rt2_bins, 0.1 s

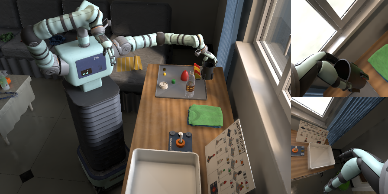R 405 -10 643, 0 0 -100, 100 0 0, 81, tips 13 -10 103, 18 89 104, 3 90 105. L 368 715 324, -2 1 -100, -61 -79 0, 64, tips 13 -1 105, 18 -77 106, 3 -78 106. Base. Camera 1364 -400 1242, -66 40 -63, 54 84 -2

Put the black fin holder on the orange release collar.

0 128 128 128 128 128 128 0 128 128 128 128 128 128 128 128 128 144 114 129 127 127 117 100 128 128 128 128 128 128 128 128 128 128 128 128
